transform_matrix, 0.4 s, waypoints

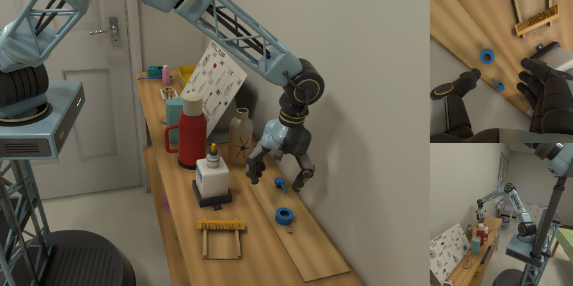R 751 -202 141, -4 7 -100, -87 49 7, 82, tips 0 -57 176, 30 48 178, 0 48 178, -30 48 178. Base. Camera 500 -932 714, 10 84 -53, 100 -9 4
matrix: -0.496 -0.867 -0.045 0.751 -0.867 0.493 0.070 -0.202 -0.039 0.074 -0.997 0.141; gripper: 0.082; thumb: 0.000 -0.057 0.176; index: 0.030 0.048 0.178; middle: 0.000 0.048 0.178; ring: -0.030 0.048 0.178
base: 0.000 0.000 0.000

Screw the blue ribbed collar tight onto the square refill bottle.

matrix: -0.497 -0.866 -0.047 0.782 -0.868 0.496 0.028 -0.222 0.000 0.055 -0.998 0.076; gripper: 0.074; thumb: 0.000 -0.051 0.176; index: 0.030 0.046 0.178; middle: 0.000 0.047 0.178; ring: -0.030 0.047 0.178
